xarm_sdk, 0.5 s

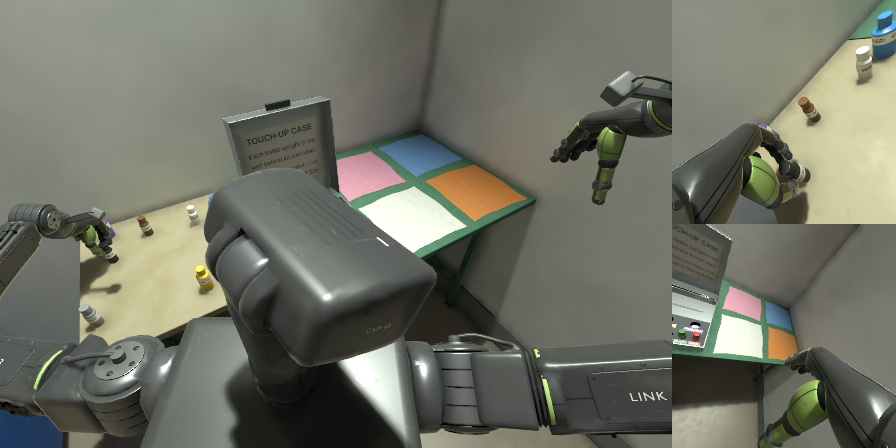R 314 -449 1198, 0 0 -100, 100 0 0, 96, tips 15 -12 123, 21 106 124, 4 106 125, -13 107 122, -28 104 102. L 471 592 859, 0 0 -100, -96 -27 0, 28, tips 15 -24 124, 24 -66 126, 6 -67 125, -10 -41 66, -21 -39 59. Base. Camera -129 -58 1497, 73 1 -68, 1 -100 -1
right.set_servo_cartesian([314.0, -449.1, 1197.9, 180.0, 0.0, 90.0])
right.set_gripper_position(850)
right.move_thumb(14.9, -12.0, 123.1)
right.move_index(21.1, 105.6, 124.2)
right.move_middle(3.9, 106.3, 125.3)
right.move_ring(-12.5, 106.7, 121.6)
right.move_little(-28.2, 104.4, 102.2)
left.set_servo_cartesian([470.8, 592.1, 859.2, 180.0, -0.3, -74.4])
left.set_gripper_position(246)
left.move_thumb(15.0, -23.9, 124.1)
left.move_index(23.9, -65.9, 125.7)
left.move_middle(6.5, -67.5, 125.3)
left.move_ring(-9.9, -40.7, 66.0)
left.move_little(-21.2, -39.5, 59.1)
base.move(0.0, 0.0, 0.0)

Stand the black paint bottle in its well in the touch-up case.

left.set_servo_cartesian([470.9, 592.1, 859.3, 180.0, -0.3, -74.3])
left.set_gripper_position(115)
left.move_thumb(15.0, -28.8, 124.2)
left.move_index(24.0, -57.2, 125.3)
left.move_middle(6.4, -57.9, 125.3)
left.move_ring(-10.0, -40.8, 66.0)
left.move_little(-20.9, -39.5, 59.1)
